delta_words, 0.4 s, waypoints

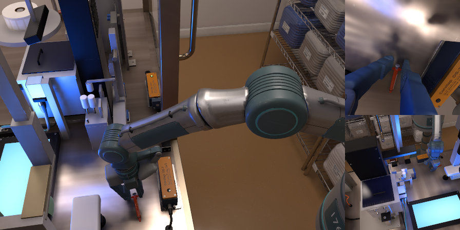R -102 836 461, 12 99 3, 96 -13 23, 22. Camera 848, 0 73 68, 100 0 0

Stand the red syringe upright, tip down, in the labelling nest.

R left 2 up 50 away 2 tipaway 0 close 9
